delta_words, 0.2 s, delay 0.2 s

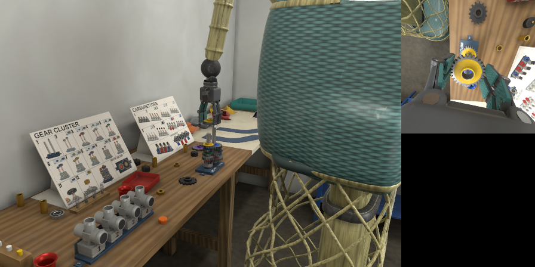R 48 354 1443, 1 100 1, -80 0 60, 65. Base. Camera 601, 1 28 96, 100 -2 0

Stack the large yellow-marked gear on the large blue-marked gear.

R right 6 down 6 near 1 tipaway 0 close 10 B500500500
